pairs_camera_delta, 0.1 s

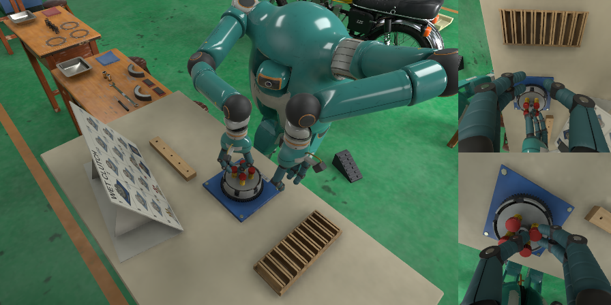R 18 47 983, -2 69 73, -95 -24 20, 10, tips 0 -15 145, 12 13 146, -12 11 146. L 152 76 819, 0 69 72, -76 47 -45, 27, tips 0 23 145, 12 -22 146, -12 -22 146. Base. Camera 848, 1 -69 -72

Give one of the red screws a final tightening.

R: position x=-1 y=+0 z=+0 rotation rx=+0.0 ry=+0.3 rz=+0.3 grip=+2 thumb thumb_x=+0 thumb_y=-2 thumb_z=+0 index index_x=+0 index_y=+2 index_z=+0 middle middle_x=+0 middle_y=+2 middle_z=+0 | L: position x=+0 y=+0 z=+0 grip=+1 thumb thumb_x=+0 thumb_y=+1 thumb_z=+0 index index_x=+0 index_y=-1 index_z=+0 middle middle_x=+0 middle_y=+0 middle_z=+0 | base forward=+0 left=+0 turn_left=+0.0
